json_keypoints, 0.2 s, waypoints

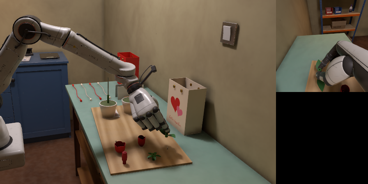R 726 -308 108, 56 -23 -80, -38 -93 0, 0, tips 21 51 176, 23 78 178, 9 61 97, -14 57 86, -30 57 78. Camera 193 -1156 611, 40 85 -33, 91 -42 4
{"arm": {"points": [658.9, -281.0, 203.6, 729.4, -298.8, 107.6, 721.9, -317.3, 107.6], "thumb": [21.3, 50.8, 176.0], "index": [23.1, 77.9, 177.8], "middle": [9.2, 61.2, 96.8], "ring": [-13.9, 57.4, 86.4], "little": [-29.8, 57.5, 77.7]}}

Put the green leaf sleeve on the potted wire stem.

{"arm": {"points": [645.7, -255.7, 242.6, 716.9, -270.7, 146.6, 710.1, -289.5, 146.6], "thumb": [22.5, 62.1, 173.0], "index": [24.6, 66.9, 174.0], "middle": [9.2, 61.4, 93.9], "ring": [-13.9, 58.4, 83.5], "little": [-29.8, 58.1, 75.6]}}
